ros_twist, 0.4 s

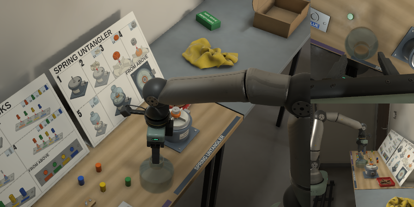R 455 119 137, 0 0 -100, 51 -86 1, 66. Camera -45 836 1125, 42 -60 -68, -82 -58 0

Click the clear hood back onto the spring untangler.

twist: {linear: {x: 0.001, y: 0.004, z: -0.004}, angular: {x: 0.01, y: 0.01, z: 0.01}}
gripper: {position: 0.066}
